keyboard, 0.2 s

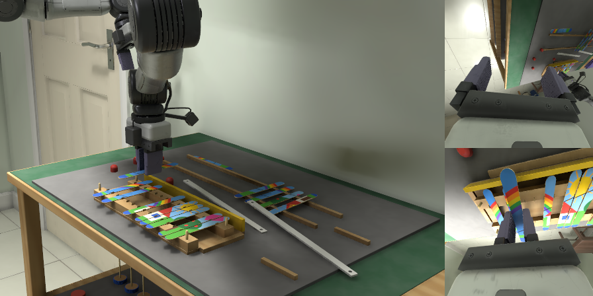R -149 401 1171, 0 100 0, 65 0 -76, 17. L -250 256 1705, 26 92 -31, 58 -40 -71, 94. Base. Camera 492, 0 29 96, 100 -1 0

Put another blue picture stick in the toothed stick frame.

R> a31 f8 w4 x3
